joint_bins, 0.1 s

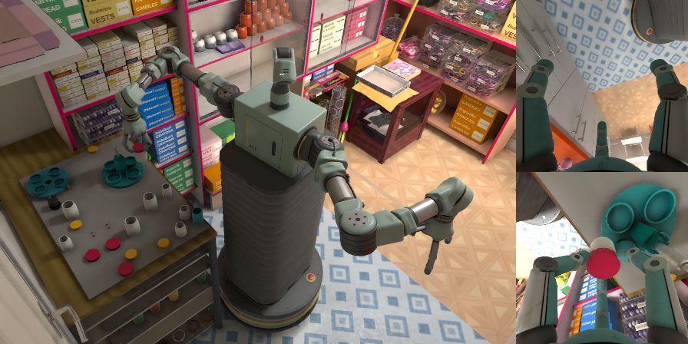R joints 71 100 -76 121 122 -103 125, 281 -509 136, 0 -1 -100, 32 -95 1, 43, tips 0 -28 145, 27 15 146, -25 14 145. L joints 102 41 71 115 36 119 72, 49 607 244, 0 0 -100, 0 -100 0, 142, tips 0 82 147, 71 -41 147, -71 -41 147. Torso joints 355. Base. Camera 949 681 1270, -55 -45 -70, -66 76 3

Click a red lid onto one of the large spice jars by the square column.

128 120 130 123 126 126 133 50 128 128 128 128 128 128 128 128 128 128 128 128 128 128 128 128 255 128 128 128 128 128 128 128 128 128 128 128 128 128
